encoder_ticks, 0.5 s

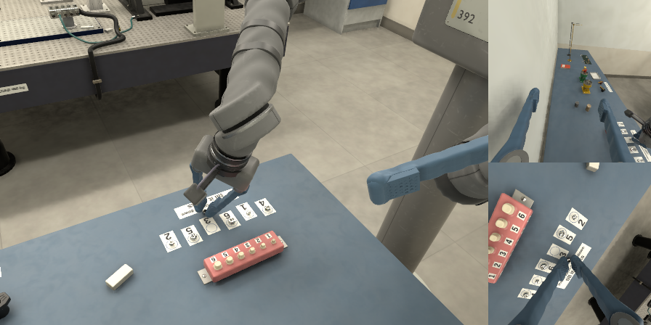R joints 86 2 -113 54 -123 95 -15, 652 -74 29, 10 -29 -95, 65 -71 28, 6. L joints 44 -13 25 122 140 125 103, 646 303 345, 90 -11 -41, -14 -99 -5, 124. Camera 865 368 558, -42 -64 -65, -86 50 6
3026,2071,768,2660,646,3127,1874,6,2546,1901,2336,3441,3642,3468,3219,124

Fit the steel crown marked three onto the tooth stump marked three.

3018,2045,738,2686,563,3146,2126,8,2546,1901,2336,3441,3642,3468,3219,124
